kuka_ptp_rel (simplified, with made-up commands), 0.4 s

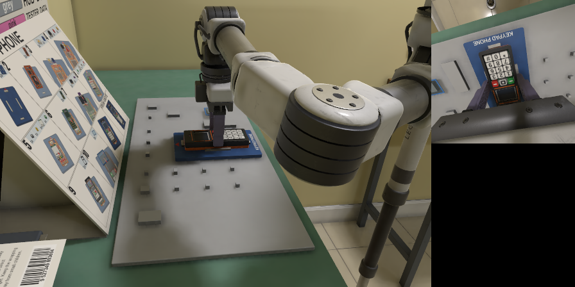R joints -40 91 81 125 84 97 95, 600 -150 42, 0 -1 -100, 1 100 -1, 57. Torso joints 526. Camera 702 520 381, -13 -87 -47, -99 14 3

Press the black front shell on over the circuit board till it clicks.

PTP_REL {A1 -0.04, A2 0.13, A3 -0.12, A4 0.22, A5 0.13, A6 -0.02, A7 -0.17}
GRIP(72.3)
